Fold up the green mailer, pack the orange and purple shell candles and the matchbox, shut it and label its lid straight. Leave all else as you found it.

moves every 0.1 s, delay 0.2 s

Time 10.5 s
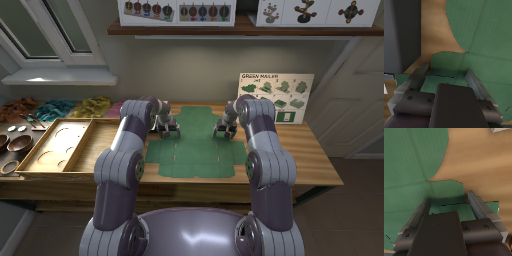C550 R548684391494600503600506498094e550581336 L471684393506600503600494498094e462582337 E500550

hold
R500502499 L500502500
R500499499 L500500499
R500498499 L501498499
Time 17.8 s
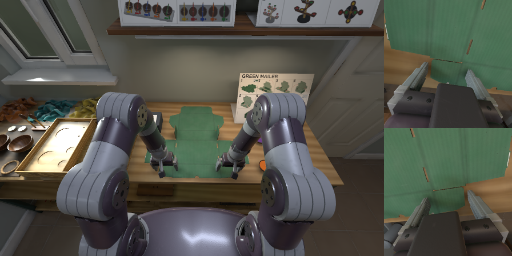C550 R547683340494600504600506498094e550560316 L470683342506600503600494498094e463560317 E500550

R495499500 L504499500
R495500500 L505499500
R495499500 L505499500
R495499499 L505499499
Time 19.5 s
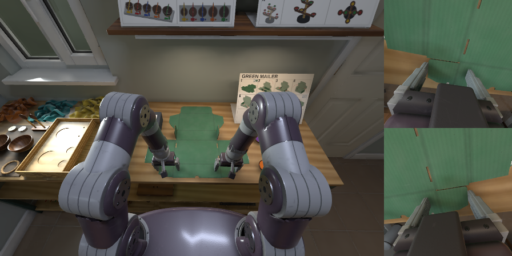C550 R545684341495600504600505498094e548560318 L472684342505600503600495498094e464560318 E500550

R489476499500500502500 L511476499500500498500
R483473500500500505500 L517473500500500495500
R478473500500500509500 L522474500500500491500
R474477500500500514500 L526477499500500486500
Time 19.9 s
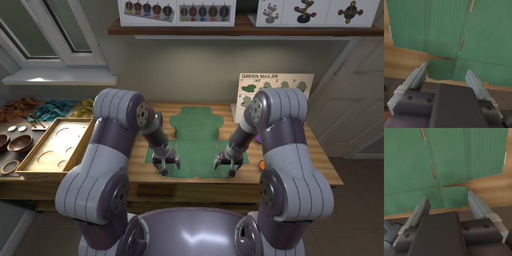C550 R543677341496600504600504498094e547554314 L473677342505600503600495498094e465555314 E500550

R471481500500500517496 L528481499500500483496
R470488500500500517500 L529489499499500483500
R472496500499500516481 L528496499499500484478
R476506500499500511500 L524506499499500489500
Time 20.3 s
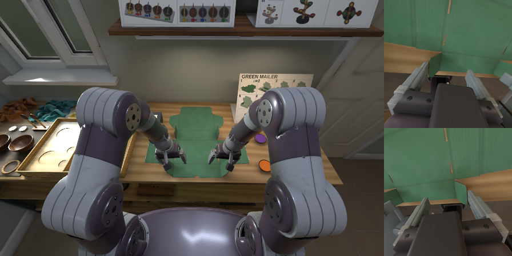C550 R536667342483598504599517498094e547548307 L481666343517598504598483498094e464549307 E500550

R482513500500500506485 L518514499500500495485
R489524500 L510524499
R495527501500500501495 L505526500500500498494
R499524499 L501524500
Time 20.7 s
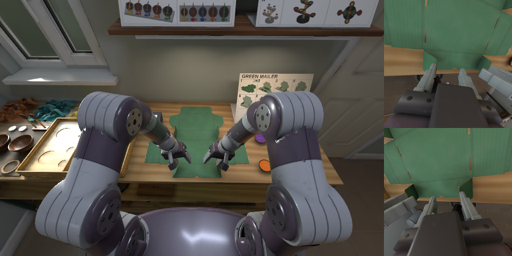C550 R524666342467594504594533498056e546551306 L493666342533594503594467498056e465552307 E500550

R501520498 L499520499
R501514498 L498514498
R501509499 L498509498
L499504499
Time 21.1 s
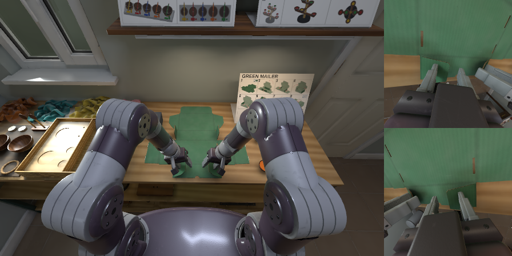C550 R523677341466594504594534498051e545559311 L494677342534594502594466498050e466560311 E500550

hold
R500500499
hold
hold
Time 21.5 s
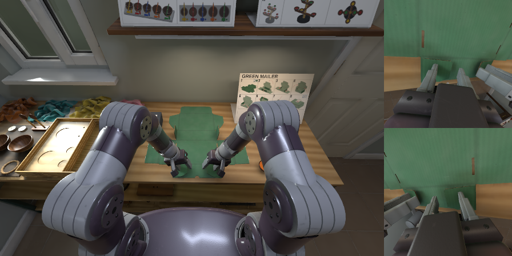C550 R523679341466594504594534498051e545561312 L493679342534594503594466498050e466562311 E500550

hold
R511489499500500491530 L489489499500499509530
R523478498500500483500 L478478498500499518500
R527476503500500481527 L475476503500499519533
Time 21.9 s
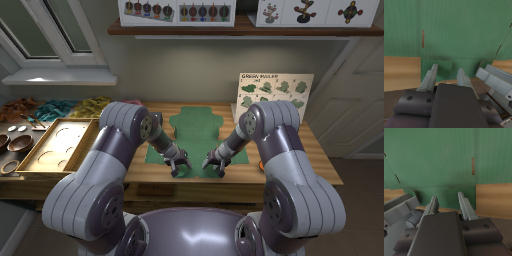C550 R523679341466594504594534498051e545561312 L493679342534594503594466498050e466562311 E500550

R530487520500499486500 L471487520501499514500
R534498536500499492500 L466498536501500508500
R538503539500500496500 L462503541500500505500
R541504535500501497500 L459504537
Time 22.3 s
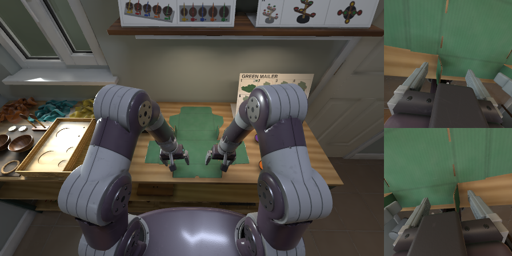C550 R533671343487599504599513498094e544551314 L484671344513599503599487499094e467552314 E500550

R547505528 L454505529
R549508521501500498500 L451508521501500502500
R545516516 L455515516
R537521512 L463521512
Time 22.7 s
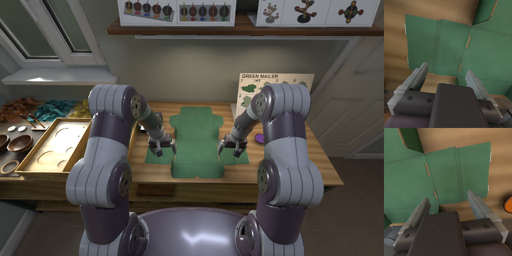C550 R553673360492600503600508498094e554557320 L465673361508600503600492499094e458557321 E500550

R521519507 L479519507
R507513502 L493514502
R501508499 L499509499
R500506498 L500505499
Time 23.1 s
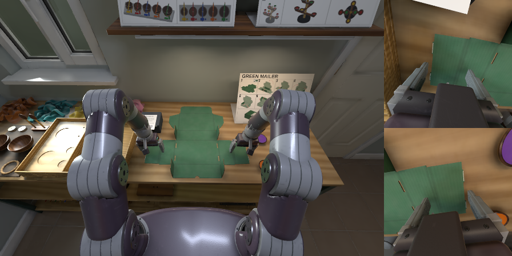C550 R568681365493600503600507499094e563565326 L450681366507600503600493499094e449565327 E500550

L499502499
hold
hold
hold
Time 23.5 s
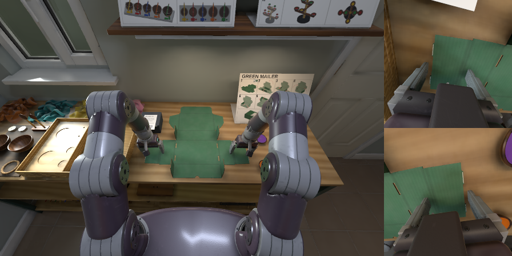C550 R568684366494600504600506499094e563567328 L450684367506600504600494499093e449567329 E500550

R500500500 L500500500
R500499500 L500499500
R499499500
L501499500
R497499499 L502499499
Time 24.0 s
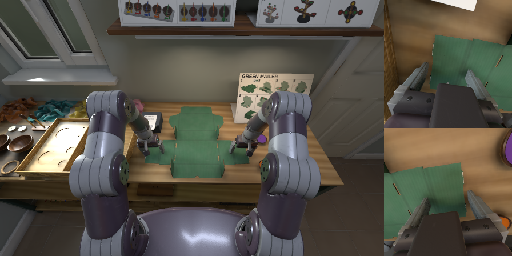C550 R568684365494600503600506499094e563567327 L450684367506600503600494499094e449567328 E500550

R495499499 L504499499
R495499499 L505499499
R495499499 L505499499
R495499499 L505499499
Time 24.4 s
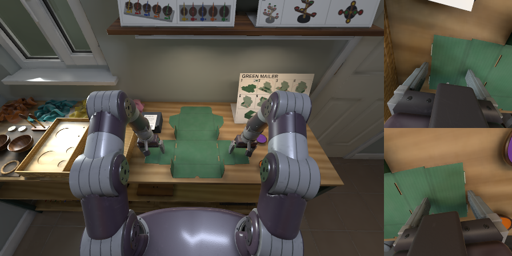C550 R567683365494600504600506498094e562567327 L451683367506600504600494499094e450567328 E500550

R495500499 L505500499
R500499499 L500499499
hold
hold
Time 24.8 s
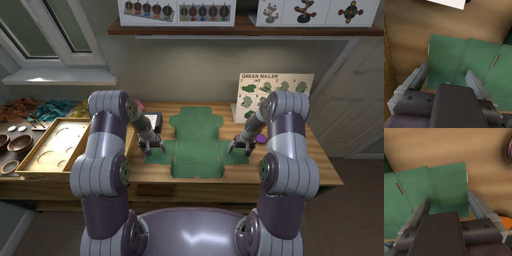C550 R566683366495600504600505499094e561567327 L452684367505600504600495499094e451567328 E500550

hold
hold
hold
R499501499 L501501500
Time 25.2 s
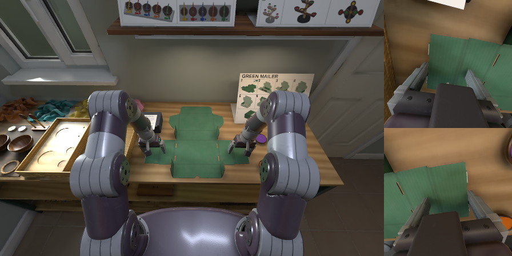C550 R566683365494600504600506499094e562567327 L452683367506600504600494499094e450566328 E500550

R498502499 L501502500
R497501499 L503501500
R496499499500500501500 L504499500
R495496499 L504496499
R494491498 L505491499
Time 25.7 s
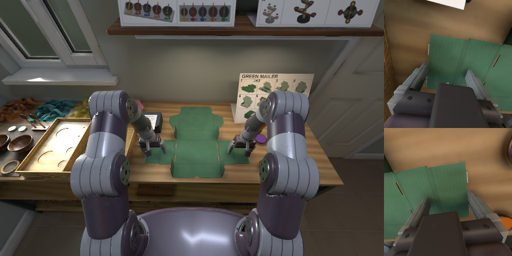C550 R566684366494600504600506499094e561567328 L452684367506600504600494499094e451567329 E500550

R492483497 L508483499
R488476498 L511476498
R482474499500500505500 L517474498499500495500
R477476499500500507500 L522476499499500492500
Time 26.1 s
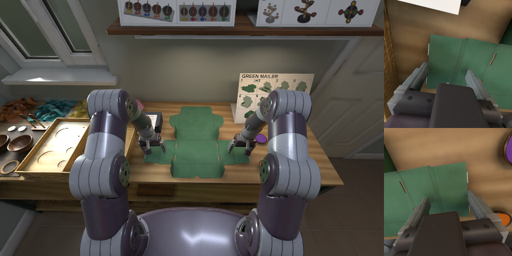C550 R565681365495600504600505499094e560564325 L452681367505600504600495499094e451564326 E500550

R473481499499500509500 L527481499500500491500
R471486499499500510500 L529486499500499491500
R471492499500500508500 L529492499500499492500
R474496499 L527496499
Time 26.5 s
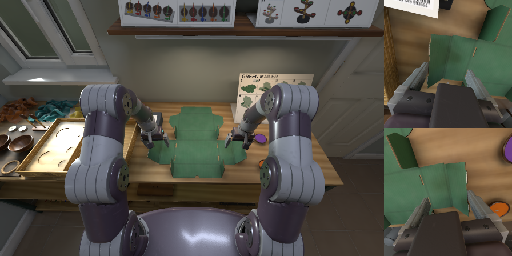C550 R558668366490599504600510499094e557557321 L460668368510599504599490498094e454557322 E500550

R481491499500501503500 L520491498500500498500
R486482499500501501500 L514483498500500500500
R486471499500500500500 L514472499500500500500
R485468497 L515468498
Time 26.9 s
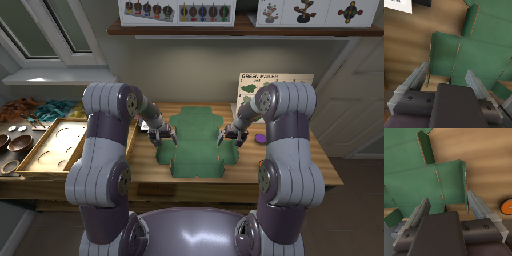C550 R548664366485599504599515499094e553554318 L470664367514599503599486499094e458554319 E500550

R489479498 L510479498
hold
hold
hold
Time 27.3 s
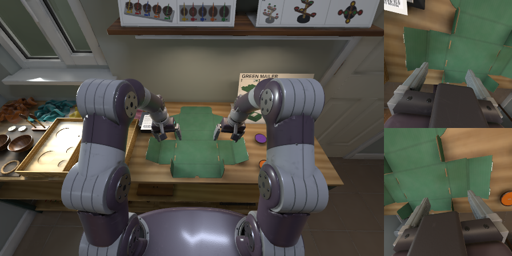C550 R542653366486599504599514499094e549548313 L475653367514599503599486499094e461549314 E500550

R488502489501485499500 L501501489501516501500
R477505479501470498500 L502503479502531503500
R473506476501465497500 L501503476502536503500
R473507477501465498500 L501504476502536503500
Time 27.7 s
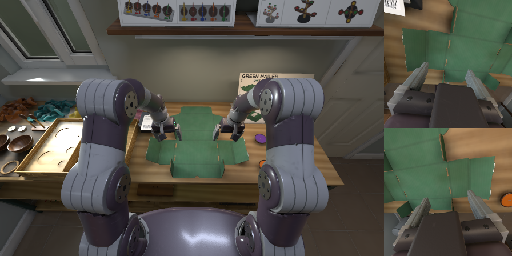C550 R542653365486599503599514502094e548548312 L475653366514599503599486496094e461549313 E500550

R473507479501466498500 L502504477502536503500
R473506478501466498500 L502504477502537504500
R473506478500466498500 L502504477502536504500
R474507478500465498500 L502504477501536504500
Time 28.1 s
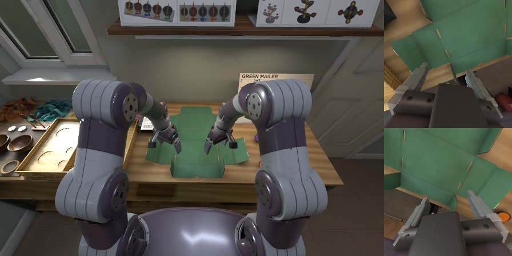C550 R528657355490599498581510558094e541547310 L476655355510600499578492438094e463547309 E500550

R473507478501465498500 L502504478502536503500
R474507478501466498500 L502505478502535503500
R475509479500468498500 L501512481501530503500
R479515483500473499500 L501522486501523502500
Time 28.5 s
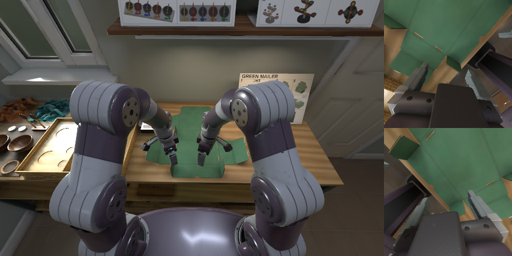C550 R516660345496600495540507591094e533548308 L477658345504600499533498406094e465545305 E500550

R488531490500484500500 L501537493501513501500
R497542497 L501545499
R500529500 L501530501
hold
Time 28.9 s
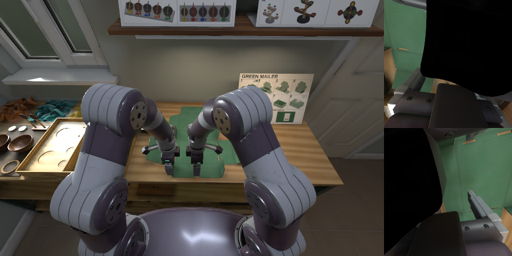C550 R508666339500600494503506600094e525552310 L478665340500600500499500400094e468549309 E500550

R501500498 L500499498
hold
hold
hold
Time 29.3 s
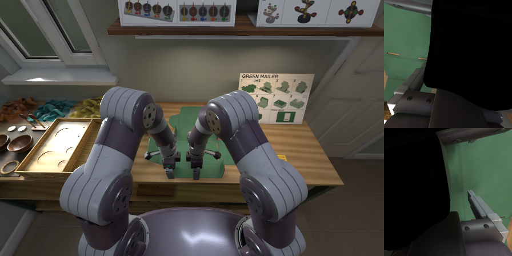C550 R508676338500600494502506600094e523557313 L478676340500600500498500400094e470554313 E500550

R500499501
L500499500
hold
R500500500
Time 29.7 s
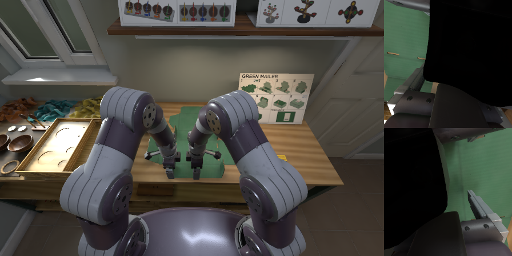C550 R508676339500600494502506600094e523557313 L478676340500600500498500400094e470554313 E500550

hold
hold
R500509500500499500500
R500517500 L500498500
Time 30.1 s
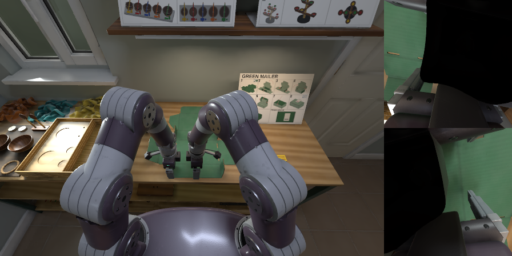C550 R508676339500600494502506600094e523557313 L478676340500600500498500400094e470554313 E500550

R501516500
R501511499
R500509498 L500499499
R500509498 L499499499
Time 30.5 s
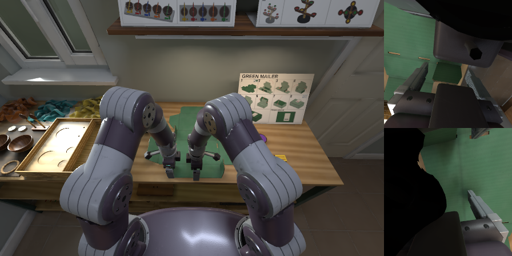C550 R508681339500600493501507600094e521562316 L478675340500600500498500400094e469554313 E500550

L499500500
R500508497
hold
hold
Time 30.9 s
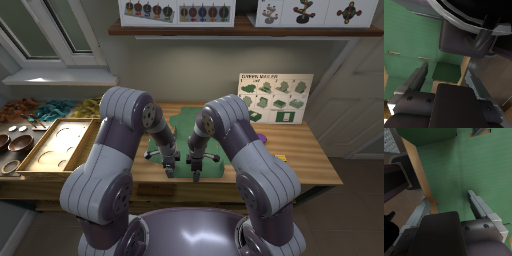C550 R508684340500600497501503600094e521563318 L477675341500600500498500400094e469554315 E500550

R500509497 L500498505499500501500
R500511497 L499496510
L499495511
R500511497 L500494510
